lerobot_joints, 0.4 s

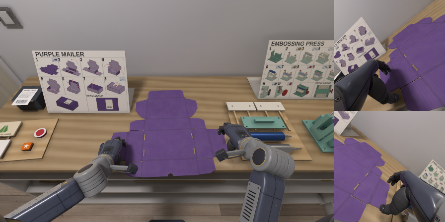R joints 62 -14 -45 127 10 -73 -22, 416 -215 106, 19 4 -98, 98 4 19, 66, tips 15 6 124, 23 87 126, 6 87 125, -10 40 66, -21 39 60. L joints 90 47 -134 119 -13 -57 70, 404 187 28, 21 -2 -98, -98 -5 -20, 66, tips 15 -6 124, 23 -87 126, 6 -88 126, -10 -40 66, -21 -39 60. Torso joints 600. Base. Head 0 50. Camera 109 1 657, 64 0 -77, 0 -100 0
{"right_j1.pos": 61.7, "right_j2.pos": -13.6, "right_j3.pos": -45.1, "right_j4.pos": 127.3, "right_j5.pos": 10.0, "right_j6.pos": -73.3, "right_j7.pos": -22.4, "right_grip.pos": 69, "right_thumb_x.pos": 15.1, "right_thumb_y.pos": 6.1, "right_thumb_z.pos": 124.5, "right_index_x.pos": 23.5, "right_index_y.pos": 87.2, "right_index_z.pos": 125.6, "right_middle_x.pos": 5.9, "right_middle_y.pos": 87.4, "right_middle_z.pos": 125.3, "right_ring_x.pos": -9.9, "right_ring_y.pos": 40.2, "right_ring_z.pos": 66.4, "right_little_x.pos": -21.4, "right_little_y.pos": 39.2, "right_little_z.pos": 59.8, "left_j1.pos": 90.1, "left_j2.pos": 46.7, "left_j3.pos": -133.9, "left_j4.pos": 118.5, "left_j5.pos": -12.5, "left_j6.pos": -57.0, "left_j7.pos": 69.8, "left_grip.pos": 69, "left_thumb_x.pos": 15.2, "left_thumb_y.pos": -6.1, "left_thumb_z.pos": 124.5, "left_index_x.pos": 23.5, "left_index_y.pos": -87.0, "left_index_z.pos": 125.6, "left_middle_x.pos": 5.9, "left_middle_y.pos": -87.6, "left_middle_z.pos": 125.7, "left_ring_x.pos": -9.9, "left_ring_y.pos": -40.1, "left_ring_z.pos": 66.2, "left_little_x.pos": -21.0, "left_little_y.pos": -39.4, "left_little_z.pos": 59.7, "t1.pos": 600.4, "forward.pos": 0.0, "left.pos": 0.0, "turn_left.pos": 0.0, "pan.pos": 0.0, "tilt.pos": 49.9}

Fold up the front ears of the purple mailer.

{"right_j1.pos": 60.0, "right_j2.pos": -22.4, "right_j3.pos": -40.1, "right_j4.pos": 116.9, "right_j5.pos": 11.6, "right_j6.pos": -56.9, "right_j7.pos": -32.6, "right_grip.pos": 69, "right_thumb_x.pos": 15.3, "right_thumb_y.pos": 6.1, "right_thumb_z.pos": 124.7, "right_index_x.pos": 23.4, "right_index_y.pos": 87.5, "right_index_z.pos": 125.6, "right_middle_x.pos": 5.9, "right_middle_y.pos": 87.5, "right_middle_z.pos": 125.3, "right_ring_x.pos": -9.9, "right_ring_y.pos": 40.2, "right_ring_z.pos": 66.4, "right_little_x.pos": -21.5, "right_little_y.pos": 38.5, "right_little_z.pos": 59.3, "left_j1.pos": 90.4, "left_j2.pos": 46.0, "left_j3.pos": -134.9, "left_j4.pos": 116.5, "left_j5.pos": -13.9, "left_j6.pos": -55.4, "left_j7.pos": 70.7, "left_grip.pos": 69, "left_thumb_x.pos": 15.3, "left_thumb_y.pos": -6.0, "left_thumb_z.pos": 124.5, "left_index_x.pos": 23.4, "left_index_y.pos": -87.5, "left_index_z.pos": 125.6, "left_middle_x.pos": 5.8, "left_middle_y.pos": -87.8, "left_middle_z.pos": 125.8, "left_ring_x.pos": -9.9, "left_ring_y.pos": -40.1, "left_ring_z.pos": 66.3, "left_little_x.pos": -21.2, "left_little_y.pos": -39.4, "left_little_z.pos": 59.0, "t1.pos": 600.3, "forward.pos": -0.1, "left.pos": 0.2, "turn_left.pos": 0.0, "pan.pos": 0.0, "tilt.pos": 49.9}
